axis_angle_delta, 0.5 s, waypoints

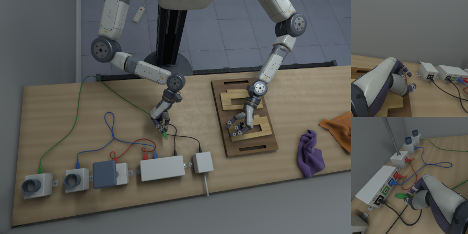R 636 -149 68, 70 19 -68, 13 -98 -14, 0, tips 15 38 124, 16 53 126, 7 45 63, -10 43 57, -22 42 52. L 676 155 89, 31 -77 -55, -95 -22 -23, 12, tips 15 -27 124, 16 -66 125, 6 -44 74, -10 -40 66, -21 -39 60. Base. Camera 826 -227 907, -27 16 -95, 14 98 13

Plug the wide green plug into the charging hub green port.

right position: 5.9 -0.1 -3.4; rotation: -0.43 -0.22 -0.87 18.6; thumb: 0.1 0.8 -0.2; index: 0.1 -0.9 -0.3; middle: 0.0 0.0 0.0; ring: 0.0 -0.1 0.0; little: 0.1 -0.1 0.0
left position: 1.0 1.6 -0.4; rotation: -0.19 0.84 0.51 3.0; thumb: 0.0 0.0 0.0; index: -0.1 0.0 0.0; middle: 0.0 0.0 0.0; ring: 0.0 0.0 0.0; little: 0.0 0.0 0.0
base: 0.0 0.0 0.0
